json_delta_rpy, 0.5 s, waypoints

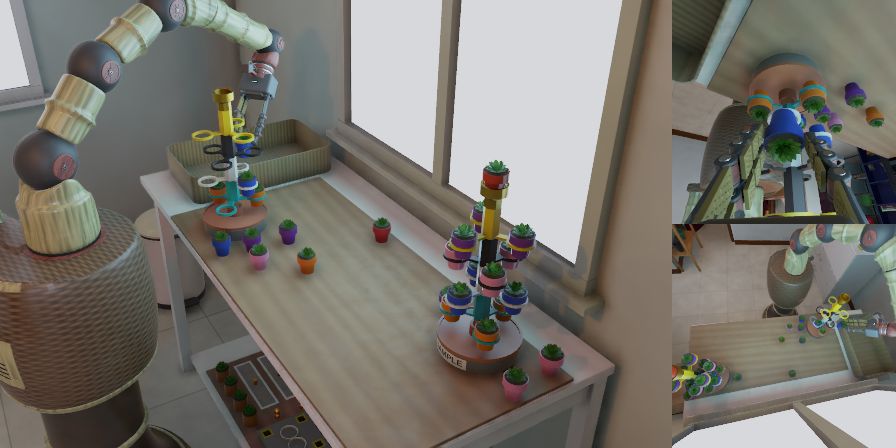R 605 -14 226, -65 -21 -73, 29 -96 1, 46. Base. Camera -667 -1322 992, 68 53 -50, 61 -79 -2

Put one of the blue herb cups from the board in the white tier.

{"arm": {"position": {"x": -29.5, "y": -10.3, "z": -11.0}, "rotation": {"roll": -0.1, "pitch": 0.1, "yaw": 0.5}, "grip": 0.33}, "base": {"forward": 0.1, "left": 0.1, "turn_left": 0.0}}
